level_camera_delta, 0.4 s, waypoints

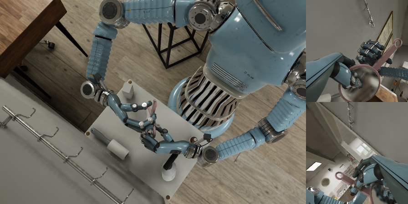R -9 887 177, 96 -5 29, 27 -24 -93, 34, tips 16 64 127, 25 114 128, 6 114 127, -11 115 122, -28 117 106. L -5 989 139, -40 27 88, 90 31 31, 3, tips 16 -77 126, 24 -98 127, 7 -96 127, -11 -95 122, -27 -97 106. Camera 1994, 0 97 23, 100 0 0

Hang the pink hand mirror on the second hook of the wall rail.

R485501495500500500525t500487501i499513500m500513500r500513500l501510499 L502502492503501502497t502479490i498513496m499505498r500503499l500500500
